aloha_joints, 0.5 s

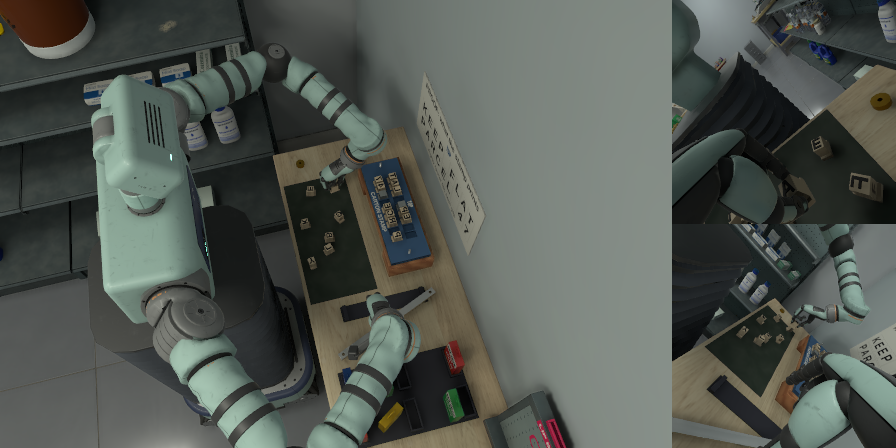R joints 57 84 -60 116 133 -62 -35, 398 -234 178, 0 0 -100, 9 100 0, 60, tips 13 -11 103, 13 88 104, 5 36 63. L joints 72 47 -81 86 148 -109 -86, 401 175 72, 0 1 -100, 98 18 1, 7, tips 13 -24 104, 13 -51 105, 6 -37 57. Torso joints 282. Base. Camera 276 -570 1321, 7 45 -89, 97 -24 -4
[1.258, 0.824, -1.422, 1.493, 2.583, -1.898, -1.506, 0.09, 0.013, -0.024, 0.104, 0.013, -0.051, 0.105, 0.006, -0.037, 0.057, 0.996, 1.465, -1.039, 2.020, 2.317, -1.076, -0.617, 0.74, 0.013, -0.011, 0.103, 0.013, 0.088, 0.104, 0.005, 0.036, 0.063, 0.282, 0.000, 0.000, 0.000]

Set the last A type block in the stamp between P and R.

[1.269, 0.915, -1.338, 1.556, 2.537, -1.482, -1.108, 0.00, 0.014, -0.035, 0.101, 0.014, -0.040, 0.101, 0.006, -0.037, 0.053, 0.995, 1.465, -1.039, 2.021, 2.317, -1.076, -0.617, 0.75, 0.013, -0.010, 0.103, 0.014, 0.089, 0.104, 0.005, 0.036, 0.063, 0.281, 0.000, 0.000, 0.000]
